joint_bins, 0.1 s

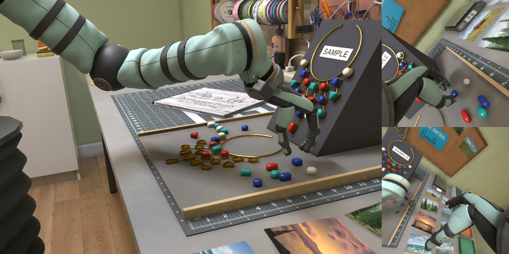R joints 124 34 -89 104 -129 94 -109, 464 55 325, 0 0 -100, 100 0 0, 81, tips 13 -10 103, 18 89 104, 3 90 105. L joints 39 29 -26 88 39 -99 87, 587 231 43, 0 0 -100, -91 -41 0, 21, tips 13 -22 104, 17 -56 105, 4 -56 105. Torso joints 231. Camera 485 -395 286, -11 95 -30, 99 10 -7

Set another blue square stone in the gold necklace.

128 128 128 128 128 128 128 255 128 128 128 128 128 128 128 128 128 128 128 127 126 126 131 128 70 128 128 128 128 128 128 128 128 128 128
